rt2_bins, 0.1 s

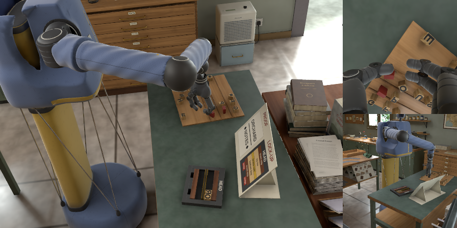R 657 -118 57, 0 0 -100, -67 75 0, 25, tips 0 -25 159, 15 23 160, -15 23 160. Camera 592 -1601 1289, -5 77 -64, 100 0 -7

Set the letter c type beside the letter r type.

0 128 149 128 128 128 121 213 128 128 128 128 128 128 128 128 128
